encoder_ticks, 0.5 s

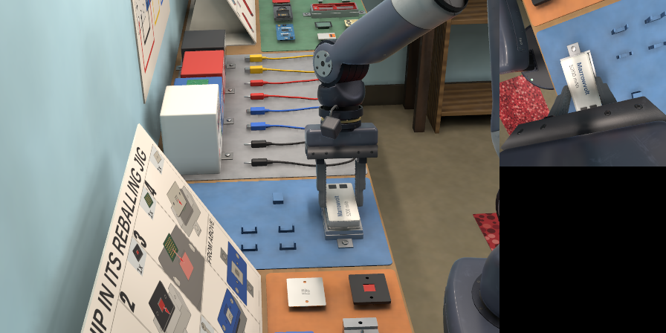R joints 39 25 106 13 61 -143, 332 -168 37, -2 27 -96, 99 11 1, 48. Torso joints 399. Camera 349 830 695, 11 -85 -51, -99 -11 -4
2496,2331,3257,2194,2738,416,48,399

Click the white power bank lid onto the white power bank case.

2495,2338,3263,2194,2723,415,38,398
